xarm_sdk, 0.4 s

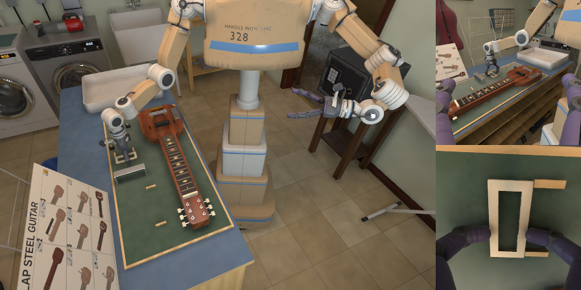R 347 -557 12, -1 0 -100, -90 -43 0, 37, tips 0 -27 130, 0 26 130. L 381 128 372, -25 -97 -7, -97 25 0, 126, tips 0 75 146, 0 -74 147. Base. Camera 1102 -90 888, -70 -4 -71, -6 100 -1
right.set_servo_cartesian([346.8, -556.5, 12.0, 179.8, 0.4, -64.6])
right.set_gripper_position(251)
right.move_thumb(0.0, -27.4, 130.2)
right.move_index(0.0, 26.5, 130.3)
left.set_servo_cartesian([381.0, 128.2, 372.0, 176.7, -86.0, -101.3])
left.set_gripper_position(850)
left.move_thumb(0.0, 74.6, 146.0)
left.move_index(0.0, -74.1, 146.5)
base.move(0.0, 0.0, 0.0)

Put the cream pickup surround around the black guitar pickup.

right.set_servo_cartesian([347.1, -557.4, 67.3, 179.9, 0.4, -64.6])
right.set_gripper_position(152)
right.move_thumb(0.0, -21.5, 127.9)
right.move_index(0.0, 17.4, 127.2)
left.set_servo_cartesian([381.1, 127.9, 372.0, 176.0, -86.1, -100.6])
